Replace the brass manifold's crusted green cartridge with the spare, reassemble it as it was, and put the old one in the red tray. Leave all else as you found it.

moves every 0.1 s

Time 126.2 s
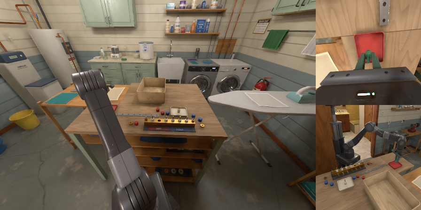C535 R397622424500600500495500400019e435544342

hold
hold
hold
R502499499
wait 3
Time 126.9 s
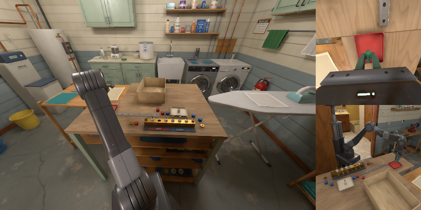C535 R397622424500600500495500400019e436544342

R501518500
R501534500
R501528500
R501512499501500500518
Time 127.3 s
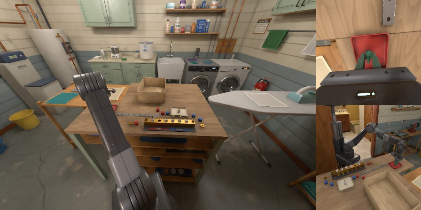C535 R397633424500600500495500400019e434546343

hold
hold
R500500500
hold
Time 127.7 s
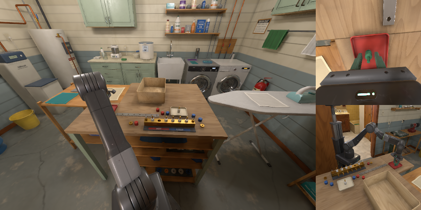C535 R397633424500600501495501400037e434546344

hold
hold
R501475499
R502453499
R511449498
